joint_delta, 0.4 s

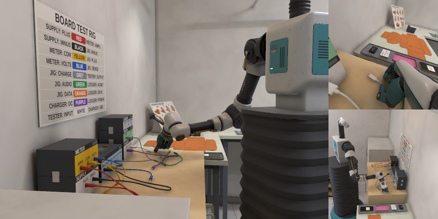R joints -10 33 93 -12 -82 131, 345 -554 876, 40 -18 -90, -42 -91 0, 7, tips 17 31 106, 18 63 107, 6 43 74, -10 40 65, -21 39 60. Torso joints 449. Base. Camera 699 767 1198, -29 -95 -8, -96 29 -1

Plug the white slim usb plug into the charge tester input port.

R521503494504490486503t500498501i499502501m500500501r500500501l501500499 B500500500
